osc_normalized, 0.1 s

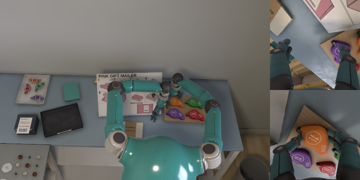R 608 -66 30, 1 -2 -100, 67 -74 2, 65, tips 0 -41 145, 12 39 146, -12 44 147. L 448 16 87, -14 1 -99, 81 -57 -12, 126, tips 0 75 145, 12 -74 147, -12 -74 147. Base. Camera -608 90 1652, 61 6 -79, 13 -99 3

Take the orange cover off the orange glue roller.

[-0.010, 0.002, -0.006, -0.001, -0.001, 0.028, 0.21, 0.000, 0.000, 0.000, 0.000, 0.000, 0.000, 0.000, 0.000, 0.000, 0.000, 0.000, 0.000, 0.000, 0.000, 0.000, -1.00, 0.000, 0.000, 0.000, 0.000, 0.000, 0.000, 0.000, 0.000, 0.000, 0.000, 0.000, 0.000]
